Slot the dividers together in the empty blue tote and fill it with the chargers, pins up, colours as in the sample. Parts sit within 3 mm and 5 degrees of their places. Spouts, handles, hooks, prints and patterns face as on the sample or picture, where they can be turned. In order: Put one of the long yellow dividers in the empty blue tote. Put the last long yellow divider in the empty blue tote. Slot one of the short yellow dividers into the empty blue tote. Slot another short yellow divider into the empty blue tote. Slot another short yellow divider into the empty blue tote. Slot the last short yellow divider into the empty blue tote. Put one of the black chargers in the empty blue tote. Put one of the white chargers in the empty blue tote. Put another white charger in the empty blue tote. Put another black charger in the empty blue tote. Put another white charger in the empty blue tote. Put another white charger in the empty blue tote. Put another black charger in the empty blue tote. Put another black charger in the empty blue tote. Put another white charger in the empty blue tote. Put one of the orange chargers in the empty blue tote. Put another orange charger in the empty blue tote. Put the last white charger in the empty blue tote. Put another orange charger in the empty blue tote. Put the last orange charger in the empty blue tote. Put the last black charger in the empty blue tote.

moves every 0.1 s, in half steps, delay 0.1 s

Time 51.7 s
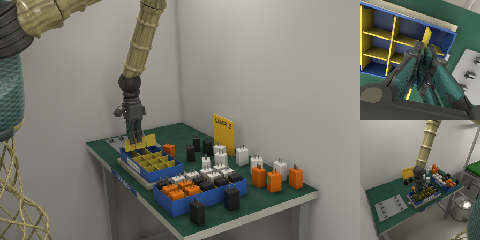C517 R447642651500600501453499588002e483478608

R500520500
R499524502
R499530502
R499538502
R498544499
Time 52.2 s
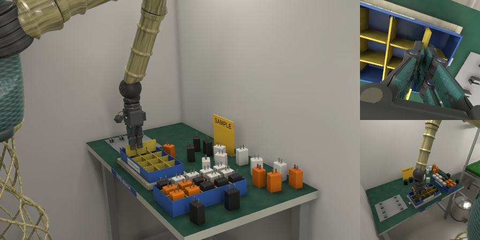C517 R447649651500600500453500588002e483483611

R498540499
R497532501
R497518501
hold
hold
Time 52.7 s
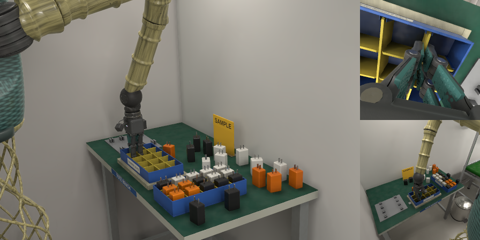C517 R447656651500600501453500588002e484490614

R500498500500500500510
R500494500500500500507
hold
R497494501
hold
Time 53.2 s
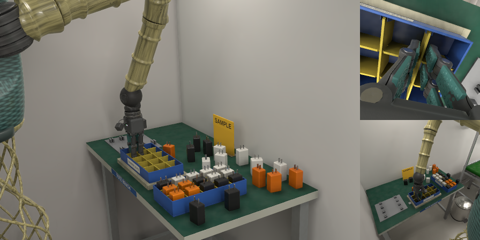C517 R447656651500600500453499588013e484490613

R500492500
R500472500
R503452502e500460479
R519444511500492500500e499452474
R539446520500482500539e501454470
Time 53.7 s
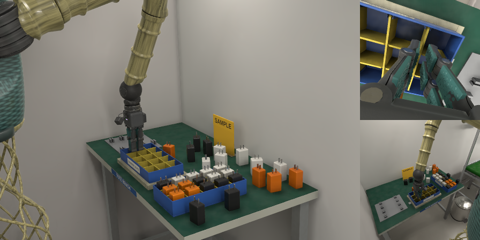C517 R448648652500600501452499588013e483484611

R565462532500468500500e514476464
R582476542499458502500e528504454
R591488547499452502500e538528450
R594494549500446500500e541542452
R596496550501442498500e538548457
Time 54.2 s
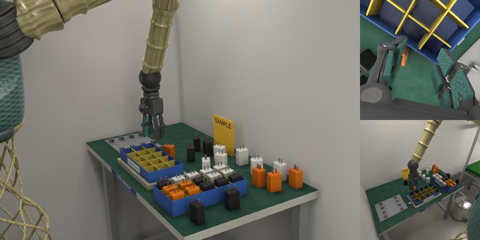C517 R471640664499600500421499561052e491484597

R598498551501440498500e532550463
R598502551500442500500e527556474
R599504552500444500500e522558482
R591506550501452498500e514554496
R581506544501464498500e509548500
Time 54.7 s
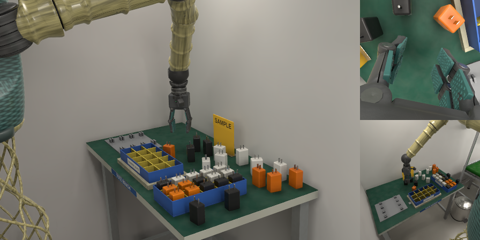C517 R498640677498600500401499513052e498499591

R561508535501476498500
R542510524
R520508514
hold
hold
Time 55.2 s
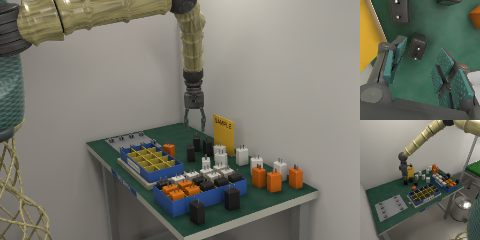C517 R508642683499600500400499503052e499506592

R498500499
hold
R500506500
R503526502500504500500
R505544503500508500500
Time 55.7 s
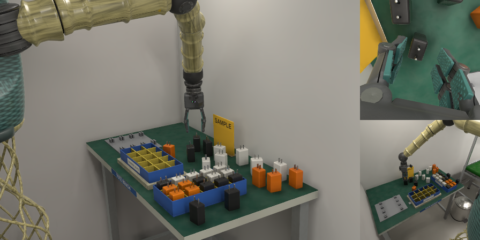C517 R508643683499600500400499503052e499506593

R502546501
R502532501
R498516499
Re503508495
hold
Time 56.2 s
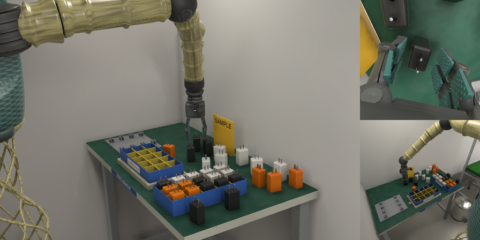C517 R509652683499600500400499507052e498513595

R500500500500500500466
hold
hold
hold
hold
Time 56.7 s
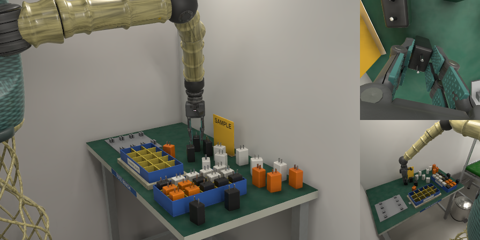C517 R509652683499600500400499507029e498513595

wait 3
R496470500
R489442496
R461426487
R427428475500496500500e499426474
R404446466500480500500e497434477
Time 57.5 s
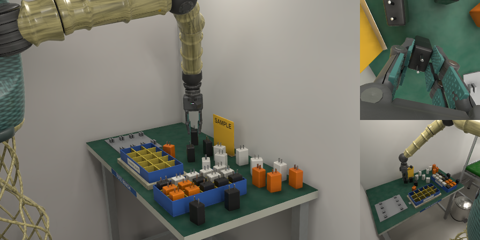C517 R505642682499600500400499507029e498504593

R390468463500464500500e494446487
R384484461499450502500e492462498
R382492460497444501500e491472504
R390496463497450501500e490478510
R401498467499460502500e488482516
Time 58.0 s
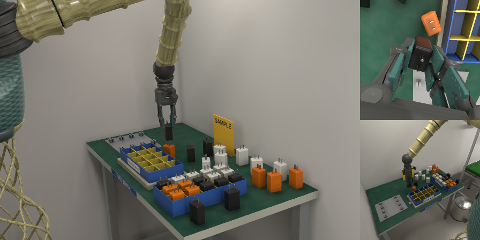C517 R476634671500600501404500471029e496490590

R425500474499476502500e489486515
R452500484e493494512
R476500493499498502500e497498505
Re499500502
hold
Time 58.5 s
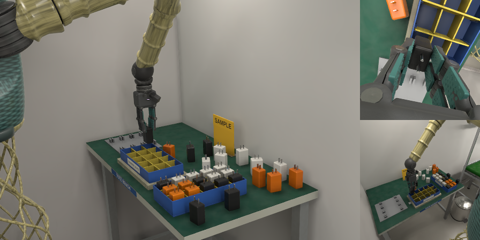C517 R459634665500600500412500453029e494486594

R500498500
hold
hold
R499524502
R501550503
R502564501e503548523
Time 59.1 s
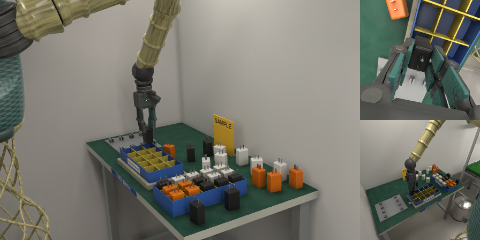C517 R459636666499600500412499453029e494488594

R500562500
R498548499502500501500
R497530498
R497512501
hold
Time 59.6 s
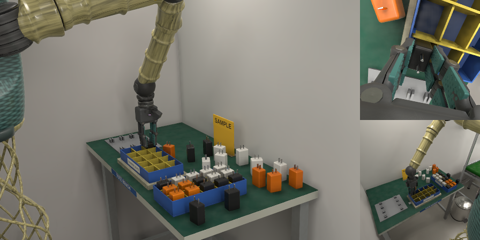C517 R459650666499600500412499453029e494498600

hold
hold
R500502500500500500510
R500500500500500500504
hold
